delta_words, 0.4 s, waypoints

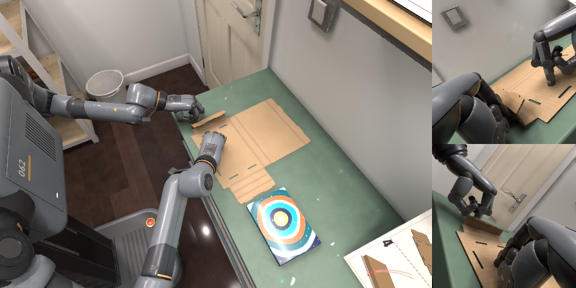R -52 742 478, 15 85 51, 24 -53 81, 0, tips 24 43 81, 23 46 123, 6 44 75, -13 40 67. L -109 743 580, 46 88 -9, -88 44 -15, 0, tips 23 -43 81, 23 -44 123, 6 -44 75, -13 -40 67. Base. Camera 756, -5 84 54, 100 6 0

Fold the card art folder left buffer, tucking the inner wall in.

R left 2 down 20 away 2 tipnear 1 tipleft 1t500501500i500497499m500500500r500500500 L right 6 up 5 near 9 tipnear 10 tipright 5t500499500i500494502m500500500r500500501 B500500499
